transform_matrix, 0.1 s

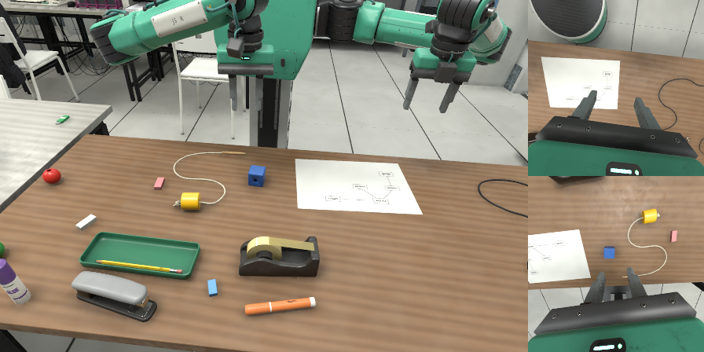R 569 47 222, 0 0 -100, 20 -98 0, 40. L 465 447 215, -11 0 -99, 0 100 0, 70. Base. Camera 1204 195 525, -78 -13 -61, -18 98 2
right matrix: 0.979 0.205 0.004 0.569 0.205 -0.979 -0.002 0.047 0.004 0.003 -1.000 0.222; gripper: 0.040
left matrix: -0.994 -0.001 -0.107 0.465 -0.001 1.000 0.001 0.447 0.107 0.001 -0.994 0.215; gripper: 0.070
base: 0.000 0.000 0.000

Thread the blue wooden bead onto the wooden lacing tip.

right matrix: 0.922 0.388 0.001 0.552 0.388 -0.922 0.006 0.032 0.003 -0.005 -1.000 0.202
left matrix: -0.982 -0.001 -0.188 0.481 -0.001 1.000 0.001 0.395 0.188 0.002 -0.982 0.209
